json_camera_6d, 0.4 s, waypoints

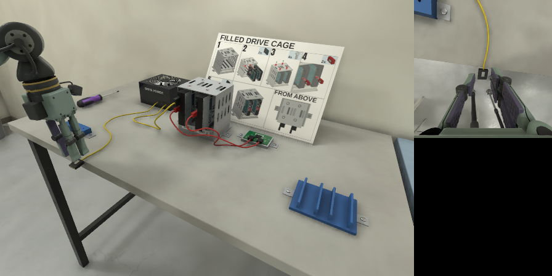R -330 28 564, 11 87 47, 94 7 -34, 33. Base. Camera 368, 4 -86 -51
{"arm": {"position": [-0.330, 0.028, 0.564], "rotation": [0.332, -0.482, 0.811, 0.937, 0.070, -0.342], "gripper": 0.033}, "base": [0.000, 0.000, 0.000]}

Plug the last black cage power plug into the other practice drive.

{"arm": {"position": [-0.356, 0.025, 0.570], "rotation": [0.286, -0.513, 0.809, 0.728, -0.432, -0.532], "gripper": 0.033}, "base": [0.000, 0.000, 0.000]}
